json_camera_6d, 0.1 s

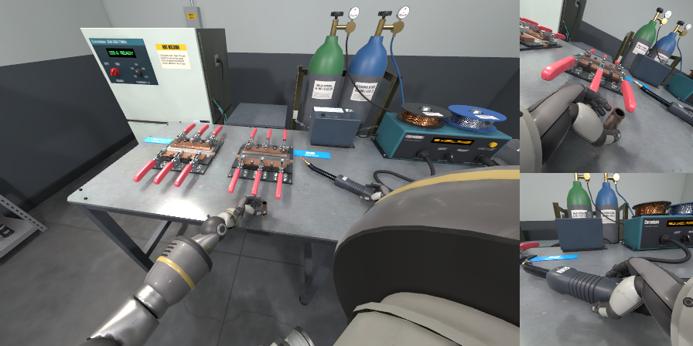R 428 81 711, -48 13 87, 59 -69 43, 34, tips 13 16 104, 18 64 105, 4 61 105, -11 59 102, -23 57 92. L 8 123 634, 88 18 43, 24 63 -74, 34, tips 13 -16 104, 18 -63 105, 3 -63 105, -10 -63 102, -23 -64 92. Head -36 40. Camera 541, 0 -77 -64
{"right": {"position": [0.428, 0.081, 0.711], "rotation": [-0.657, -0.712, -0.249, 0.585, -0.690, 0.427], "gripper": 0.034, "thumb": [0.013, 0.016, 0.104], "index": [0.018, 0.064, 0.105], "middle": [0.004, 0.061, 0.105], "ring": [-0.011, 0.059, 0.102], "little": [-0.023, 0.057, 0.092]}, "left": {"position": [0.008, 0.123, 0.634], "rotation": [0.408, -0.758, -0.509, 0.237, 0.626, -0.743], "gripper": 0.034, "thumb": [0.013, -0.016, 0.104], "index": [0.018, -0.063, 0.105], "middle": [0.003, -0.063, 0.105], "ring": [-0.010, -0.063, 0.102], "little": [-0.023, -0.064, 0.092]}, "head": [-0.621, 0.699]}

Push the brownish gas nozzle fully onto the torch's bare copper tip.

{"right": {"position": [0.427, 0.080, 0.711], "rotation": [-0.659, -0.710, -0.249, 0.584, -0.691, 0.426], "gripper": 0.019, "thumb": [0.016, 0.059, 0.084], "index": [0.017, 0.040, 0.097], "middle": [0.004, 0.046, 0.100], "ring": [-0.010, 0.053, 0.100], "little": [-0.022, 0.057, 0.092]}, "left": {"position": [0.008, 0.123, 0.634], "rotation": [0.408, -0.758, -0.509, 0.237, 0.626, -0.743], "gripper": 0.034, "thumb": [0.012, -0.015, 0.104], "index": [0.018, -0.062, 0.105], "middle": [0.003, -0.063, 0.106], "ring": [-0.010, -0.063, 0.102], "little": [-0.023, -0.064, 0.092]}, "head": [-0.622, 0.699]}
